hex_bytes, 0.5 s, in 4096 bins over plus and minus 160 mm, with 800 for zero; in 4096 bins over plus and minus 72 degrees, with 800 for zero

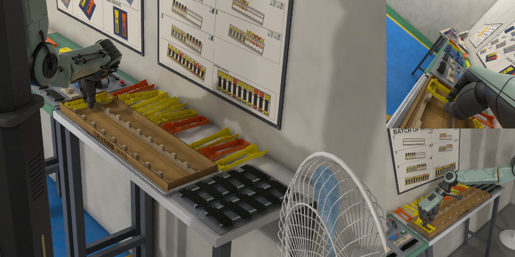R -297 842 1786, 1 98 19, -49 -16 86, 0, tips 19 47 148, 22 67 151, 8 54 76, -14 52 67. Base. Camera 870, 1 46 89, 100 -2 0

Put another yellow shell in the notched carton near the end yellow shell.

7558106B180C7F97F6DDF7FE7318017E58BE7F28017E186E8027D7876800800800
